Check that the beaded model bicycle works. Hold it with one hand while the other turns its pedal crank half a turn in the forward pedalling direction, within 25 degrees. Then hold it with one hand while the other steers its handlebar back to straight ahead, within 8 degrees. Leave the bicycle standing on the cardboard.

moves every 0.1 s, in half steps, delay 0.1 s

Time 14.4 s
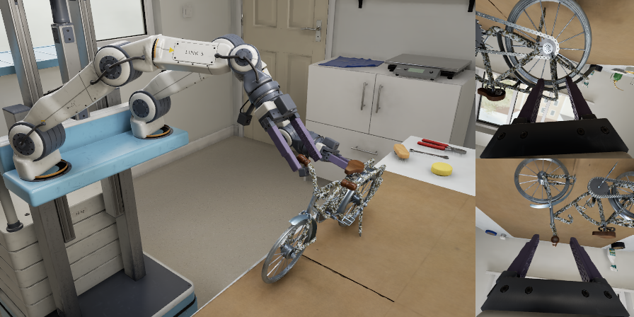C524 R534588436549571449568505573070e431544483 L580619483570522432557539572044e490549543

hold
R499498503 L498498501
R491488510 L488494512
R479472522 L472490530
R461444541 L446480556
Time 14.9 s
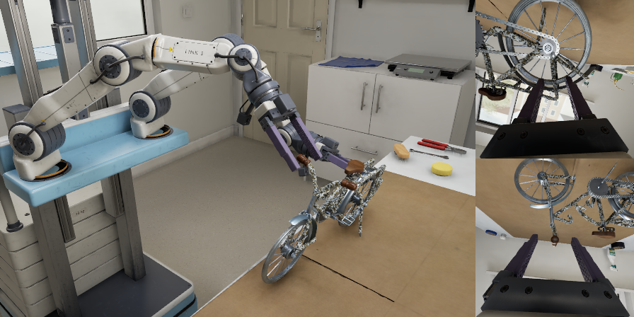C524 R533587436549571449568505573070e430544483 L579618483570522432557539572044e490549543

R444420557 L423474578
R439410564 L413472584
R441416559 L416474576
R459442542 L438482553
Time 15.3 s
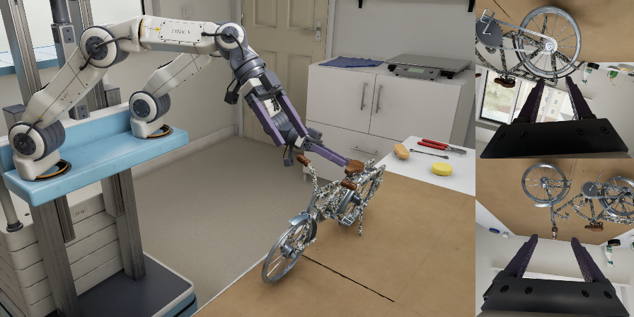C524 R525576445549571449568505573070e423534487 L568615494571522433557539572044e486541548

R476468524
hold
hold
hold
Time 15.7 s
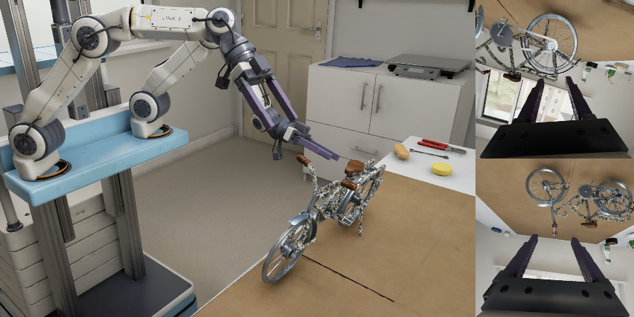C524 R521570449549571449568505573070e417529490 L562613499570522432557539572044e482535552

hold
hold
hold
hold
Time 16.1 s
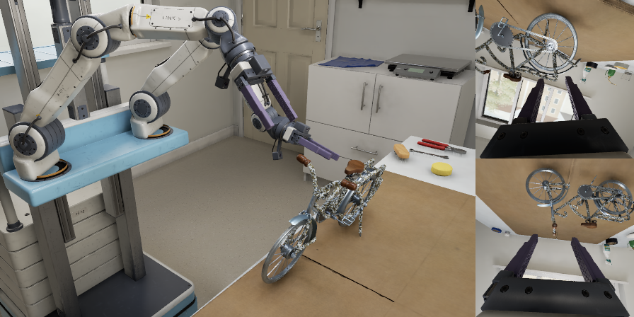C524 R521570449549571449568505573070e417529490 L562613499570522432557539572044e482535552

hold
hold
hold
hold
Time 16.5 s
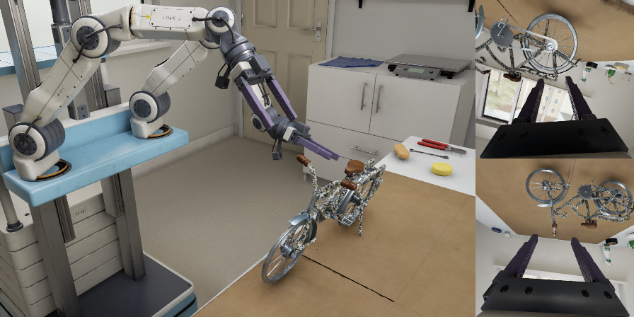C524 R521570449549571449568505573070e417529490 L562613499570522432557539572044e482535552

done
